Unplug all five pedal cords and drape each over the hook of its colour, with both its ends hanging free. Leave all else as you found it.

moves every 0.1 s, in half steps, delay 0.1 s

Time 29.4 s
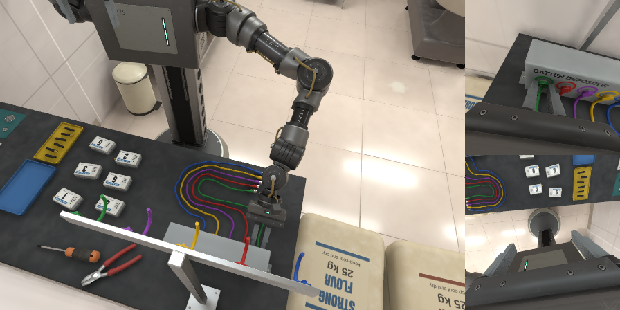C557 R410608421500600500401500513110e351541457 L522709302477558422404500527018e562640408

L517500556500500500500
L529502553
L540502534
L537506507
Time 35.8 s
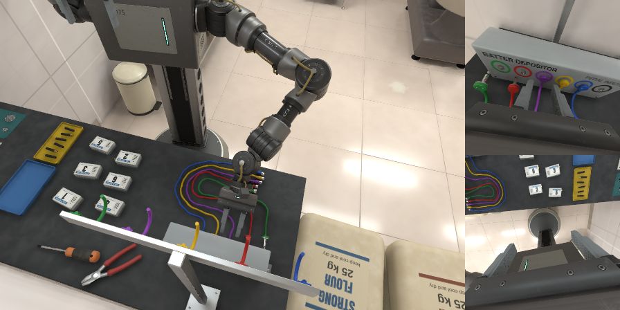C557 R409608421500600500401500513110e351541457 L501707312478558421404500527036e560640405

L498504490
hold
hold
L500500500500500500473
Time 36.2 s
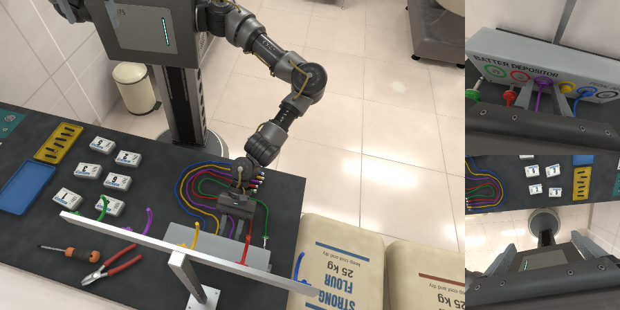C557 R410608421500600500401500513110e351541457 L500708308478558421404500527036e557641403

hold
hold
hold
hold
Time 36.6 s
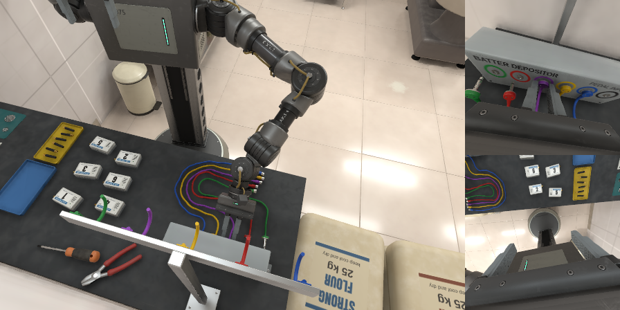C557 R410608421500600500401500513110e351541457 L500708308478558421404500527018e557641403

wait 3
L502500510
L506500522
L511500541
L516500557
L523508553
